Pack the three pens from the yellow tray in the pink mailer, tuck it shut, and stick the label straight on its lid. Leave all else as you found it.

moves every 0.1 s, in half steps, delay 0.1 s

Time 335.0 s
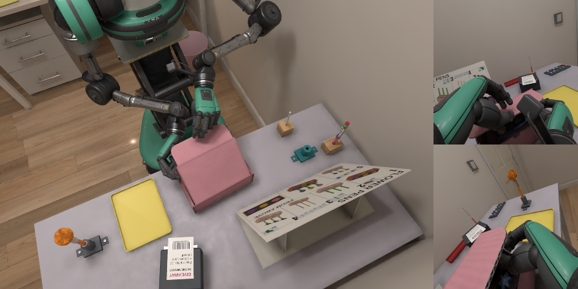C562 R462711338549537421415500447000t515539623i523552625m506553624r490543556l478542551e383705423 L477688364477582448467544584010t515465625i524441625m506441625r490460566l478461559e535673474

L502508518499486502500
L504516531499472502500
L501522526492476499500
L501522509484490492500e490522518
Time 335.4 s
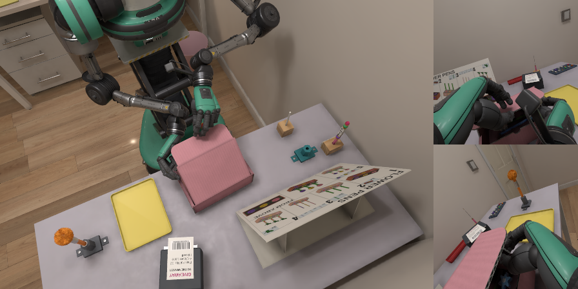C562 R462711339549537421415500447000t515539623i523552625m506553624r490543556l478542551e383705423 L477690368482582445457544579010t515465625i524441625m506441625r490460566l478461559e532678476

L503528499474498484500e491522525
Rt505511496i498491496 L504530495466500482500e486526529
L501522498475500487500m501500501
hold
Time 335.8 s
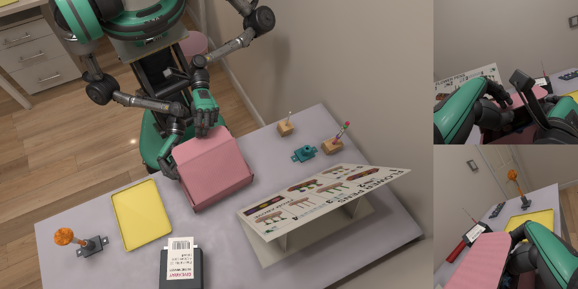C562 R462711339549537421415500447000t515539623i523552625m506553624r490543556l478542551e383705423 L478695367491571430461562568010t515465625i524441625m506441625r490460566l478461559e530683481

hold
L501502498
Rt504508498i499493498m500498500
Rt501503499i500498499m500499500 Lm499500500
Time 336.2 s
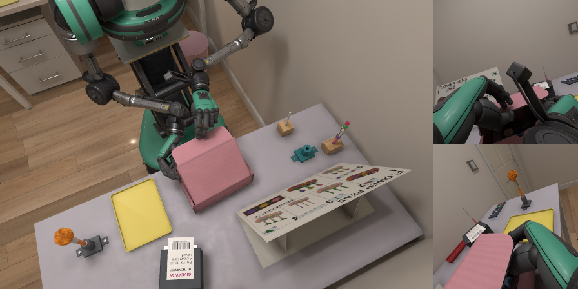C562 R462711339549537421415500447000t515539623i523552625m506553624r490543556l478542551e383705423 L478696367492570429462564567010t515465625i524441625m507441625r490460566l478461559e530683481

R499500502t500499500i500501500m500501500
Rt500499500
R497500503t500498500i499502500m500502500
R492500510t500498500i500502500m500503500
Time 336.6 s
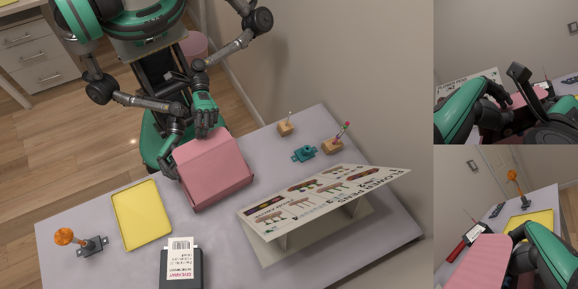C562 R462711339549537421415500447002t514537624i523554625m507554625r490543556l478542551e383705423 L478696367492570429462564567010t515465625i524441625m506440625r490460566l478461559e530683481

R487498519t500496500i500506500m500506500r500499502l500499501
R479496529t500495500i500507500m500506500r500497503
R470494532t501497500i500505500m500503500r500498506l501498505
R453492513506494500500t501493501i500508501m500507501r500499504l501499503
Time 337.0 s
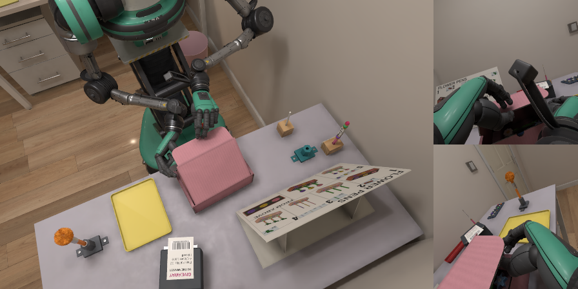C562 R459711343549537421415500447013t514532624i523560625m507561625r490540558l478541552e378705426 L478696367492570429462564567010t515465625i524441625m506440625r490460566l478461559e530683481

R440490483512486502500t500488501i501512501m500512501r500500503l501499506e426488493 Lm500501500
R439486457518478502500t500484500i500516500m500516500r500501504e420480474
R452482445525472502500t500482500i500517500m500517500l500499504e427474461
R481478438534460501500t500482500i500517500m500517500r500500502e447470441
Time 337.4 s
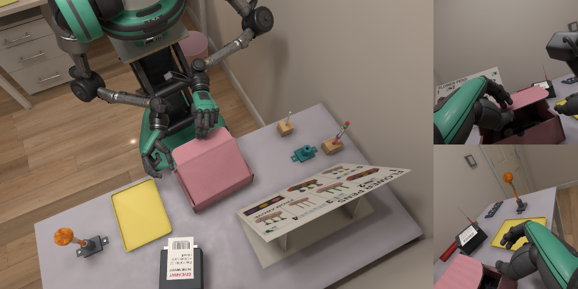C562 R448709339557545431422505438041t515519624i524575626m507575625r490540564l479539558e363702423 L478696367492570429462564567010t515465625i524441625m506441626r490460566l478461559e530683481

R509476431542450502500t500486500i500514500m500514500r500500502e466462416
R528474427547444504500
R534474427550442503500r500500501
R537478430550442503500
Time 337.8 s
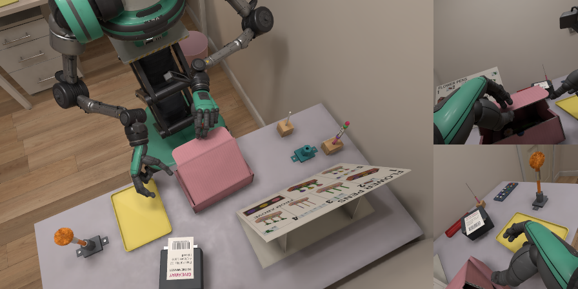C562 R450705327573561470447524419073t515503624i523591626m507591625r490541566l478539559e360694404 L478696367492570429462564567010t515465625i524441625m506441626r490460566l478461559e530683481

R541482432550442503500
R551492440546444501500
R562504452544448503500
R566516468537456503500 Lm501501499
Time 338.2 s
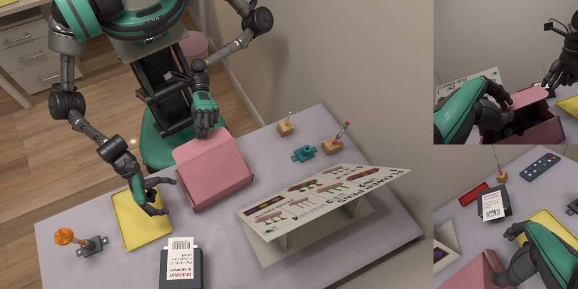C562 R458703317574565515476547415075t515502624i523592626m507591625r490540566l478539559e369685389 L478696367492570429462564567010t515465625i524441625m506441626r490460566l478461559e530683481

R567522477531462502500
R563526484527468503500
R553520489522474504500
R541518493516480502500 Lm499500500
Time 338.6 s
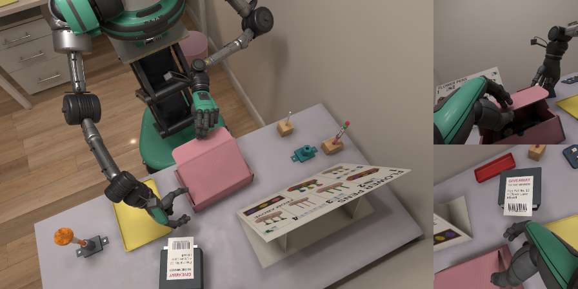C562 R470706312564559549498566425075t515502624i523592626m507591625r490540566l478539559e391672377 L478696367492570429462564567010t515465625i524441625m507441625r490460566l478461559e530683481

R529514497512484502500
R515508501
R504502501 L500500500
hold
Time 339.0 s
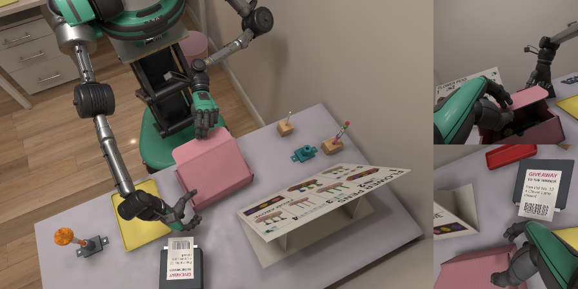C562 R476708311556555562505572431075t515502624i523592626m507591625r490540566l478539559e406657373 L478696367492570429462564567010t515465625i524441625m506441625r490460566l478461559e530683481

hold
hold
R503508510
R505514521
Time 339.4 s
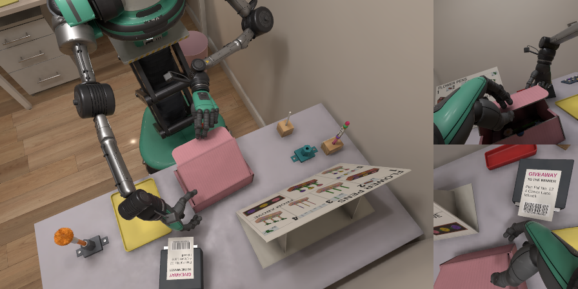C562 R476709311557555561505572431075t515502624i523592626m507591625r490540566l478539559e406659374 L478696367492570429462564567010t515465625i524441625m506441625r490460566l478461559e530683481

R505518527 Lm500501501
R503514527 L496500499
R500510519 L485496488506500502500
R500506511 L469498479
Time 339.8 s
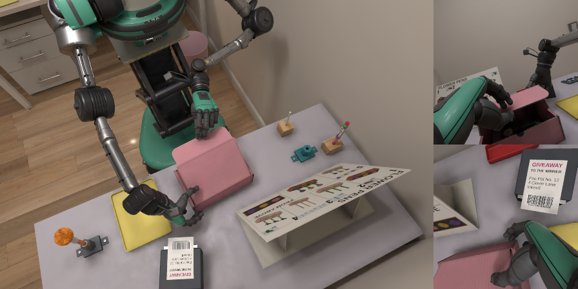C562 R477712317556555561505572431075t515502624i523592626m507591625r490540566l478539559e401667376 L478696367492570429462564567010t515465625i524441625m506441626r490460566l478461559e529683480

L462512474484498492500
L462532474459498477500e450540491
L462544476449500471500m500500499e446540490
L459544471452500473500e447532477
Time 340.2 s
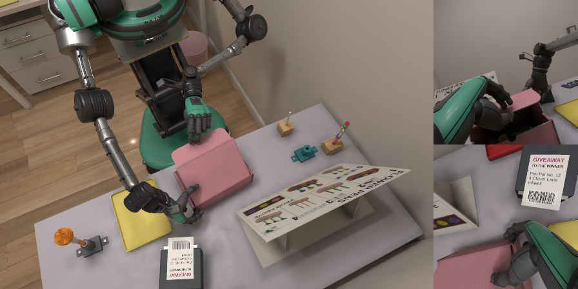C562 R477712317557555561505572431076t515502624i523592626m507593625r490540566l478539559e401668376 L471699361499559419468576556011t515467625i524441625m506441626r490460566l478461559e521690476

Rm499498500 L459540466470502483500
Rm498497500 L466532463
Rm498496500 L484526467
Rm498495500 L501524473500500500500t501498499m500500501
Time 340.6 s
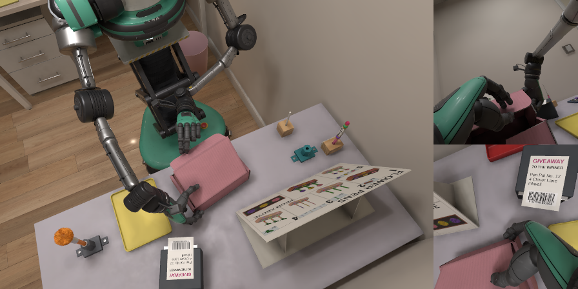C562 R477712317557555561505572431076t515502624i523592626m507595625r490540566l478539559e401668376 L464704356503543410476588541011t515467625i524441625m506441624r490460566l478461559e514693472

L512520477t500499500
Rm498494500 L515518476m500498502
L516514474t500501500
R499502504500500500500m498494501 L516510472504500501500t500497500i500503500m500500502
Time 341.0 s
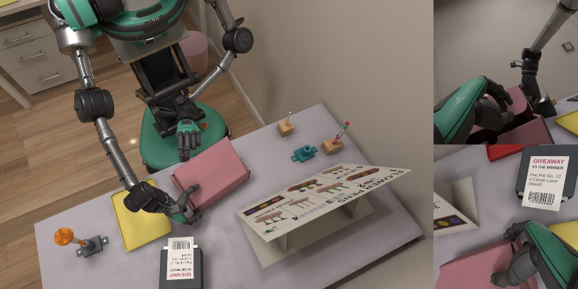C562 R477712317557555561505572431076t515502624i523592626m507594625r490540566l478539559e401668376 L465709350503543410476588541009t515465625i524441625m506442624r490460566l478461559e511693468

R496504505491500495500m498493501 L518498474516500510500t500495500i500505500m500503501
R495506507482500491500 L517492481530500517500t500495500i500506500m500504500
R493510508478500490500m499494500 L508496494534500518500t500495500i500506500m500504501e516490502
R495512509480502491500 L501506504530502517500t500498499i500501499m500499500
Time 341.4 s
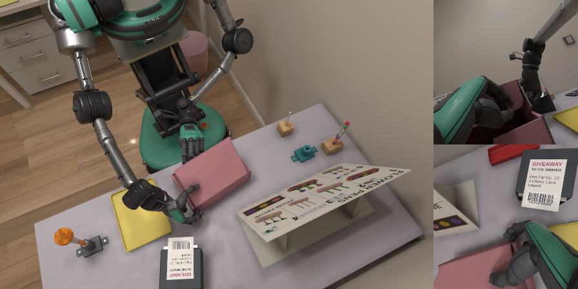C562 R477712317559557556508565425076t519500624i523592626m505591626r490540566l478539559e395674379 L468709346500555416470580552000t515461625i524446626m506449624r490460566l478461559e512691467

R495514507480502491500t494502500 L496512511524500515500t500493498i499504499m500501500r500500499l500500499
R496514505480500491500t492500500i500503499m500500499 L495512515519500511500t501487496i498506498m500503499r500500497l501500497
R497518503480500491500t490499501i500504500m501504500 L494510517513500507500t501485495i498507498m500505499
R498520499479502493500t489499500m501506500 L493504519t500494498i499503499m500501500r500500497l501499497
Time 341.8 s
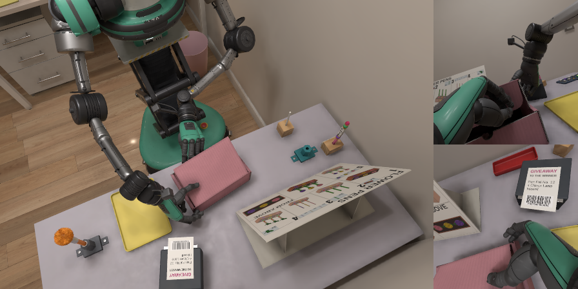C562 R476713318564559548512555417078t521498624i523593625m505589625r490540566l478539559e389680383 L466712350494567426463568564000t515457624i523449625m506451624r490460564l479461558e513691468

R497520501477502492500t488500500m501506500 L486496527t500496499i500502499m500499500r500500497l500500498
R497518503475502491500t487503500 L482490532r500500497l500500498
R497518503474502491500t487505500 L488492523r500499498l500500498
R496514501474502489500 Lt500496498l500499499
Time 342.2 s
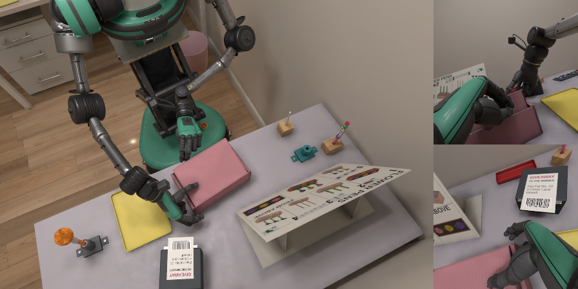C562 R477716317569561539514541410086t516494624i524596626m506595625r490540566l478539559e384686387 L463711355493567427463567565000t516458624i524449625m506450624r490460561l479460555e513693471

R496514501478500490500t491506500
R494512498482500491500t492507500e477514517 Ll500500501
R496512499483502494500e481510512 Lt500496499m500501500
R496510499487502495500t494507500e485510512
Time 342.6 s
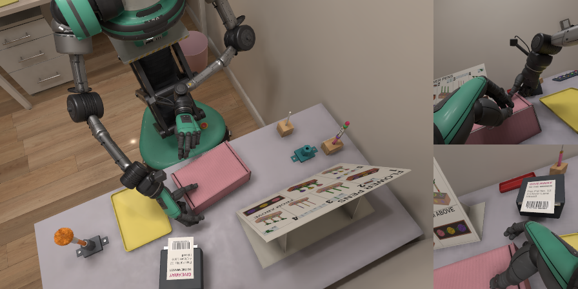C562 R477717317574561530515528405086t513495624i524596626m506596625r490540566l478539559e380689391 L463711356493567426463567565000t516458624i524449625m506450624r490459560l478460555e513693471

hold
Rt494509500
Rt493510500
Rt493511500
